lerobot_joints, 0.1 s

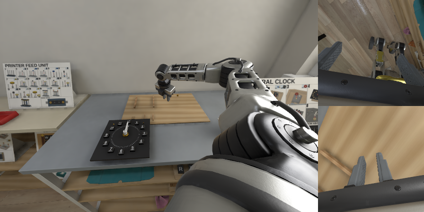R joints 109 75 -117 88 71 -79 -74, 454 -546 80, 14 -38 -91, -99 -3 -14, 22. L joints 135 59 -100 103 121 -112 49, 360 279 317, 0 0 -100, 0 -100 0, 110. Torso joints 376. Base. Head -49 34. Camera 98 -66 427, 54 -62 -57, -75 -66 0
{"right_j1.pos": 109.0, "right_j2.pos": 75.1, "right_j3.pos": -117.1, "right_j4.pos": 88.4, "right_j5.pos": 70.8, "right_j6.pos": -78.8, "right_j7.pos": -74.1, "right_grip.pos": 20, "left_j1.pos": 135.4, "left_j2.pos": 58.6, "left_j3.pos": -100.4, "left_j4.pos": 103.5, "left_j5.pos": 120.5, "left_j6.pos": -111.9, "left_j7.pos": 48.8, "left_grip.pos": 100, "t1.pos": 375.6, "forward.pos": 0.0, "left.pos": 0.0, "turn_left.pos": 0.0, "pan.pos": -48.8, "tilt.pos": 34.4}

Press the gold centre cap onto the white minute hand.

{"right_j1.pos": 106.2, "right_j2.pos": 77.4, "right_j3.pos": -116.8, "right_j4.pos": 79.8, "right_j5.pos": 67.2, "right_j6.pos": -69.0, "right_j7.pos": -94.0, "right_grip.pos": 20, "left_j1.pos": 135.4, "left_j2.pos": 58.6, "left_j3.pos": -100.4, "left_j4.pos": 103.5, "left_j5.pos": 120.5, "left_j6.pos": -111.9, "left_j7.pos": 48.8, "left_grip.pos": 100, "t1.pos": 375.6, "forward.pos": 0.0, "left.pos": 0.0, "turn_left.pos": 0.0, "pan.pos": -48.8, "tilt.pos": 34.4}
